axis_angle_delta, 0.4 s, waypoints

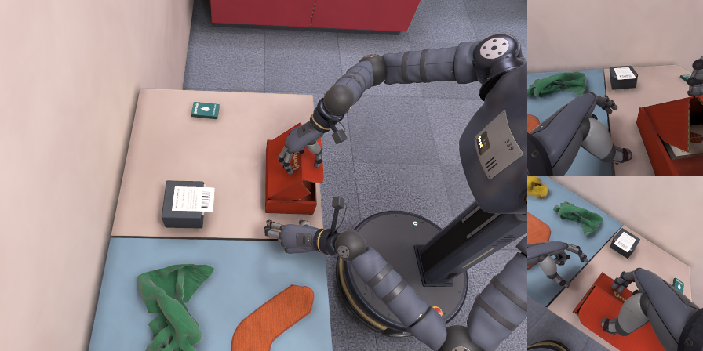R 541 -62 177, -20 21 -96, 98 7 -19, 59, tips 15 10 125, 24 84 126, 6 84 125, -10 40 66, -21 39 60. L 588 71 85, 15 -59 -79, -99 -12 -10, 78, tips 15 0 124, 24 -93 126, 6 -93 126, -10 -40 66, -21 -39 60. Base. Camera 724 520 1134, -7 -50 -86, -100 3 6

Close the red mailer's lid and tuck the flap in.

right position: 0.0 -0.1 -0.2; rotation: 0.06 -1.00 0.00 1.6; gripper: 6.0; thumb: 0.0 -0.1 0.0; index: 0.0 0.0 0.0; middle: 0.0 0.0 0.0; ring: 0.0 0.0 0.0; little: 0.0 0.0 0.0
left position: 2.2 -1.6 -1.4; rotation: 0.32 -0.04 -0.94 16.6; gripper: 7.8; thumb: 0.0 0.0 0.1; index: 0.0 0.0 0.0; middle: 0.0 0.0 0.0; ring: 0.0 0.0 0.0; little: 0.1 0.0 -0.1
base: 0.0 0.0 0.0
